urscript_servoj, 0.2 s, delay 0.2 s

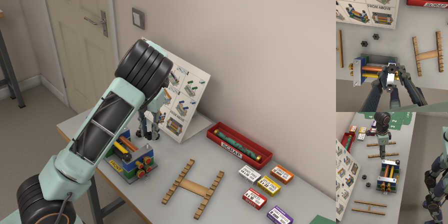R joints 22 41 54 103 -40 57 -146, 496 146 159, 1 0 -100, 25 -97 0, 29. Torso joints 425. Base. Camera -139 -493 974, 59 51 -63, 66 -75 0
servoj([0.3882, 0.7199, 0.9494, 1.8017, -0.7007, 0.9888, -2.5409])
rq_move(201)
set_torso([0.425])
set_base([0.000, 0.000, 0.0000])

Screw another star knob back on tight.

servoj([0.4301, 0.7652, 1.0082, 1.8435, -0.7685, 0.9858, -2.8192])
rq_move(255)
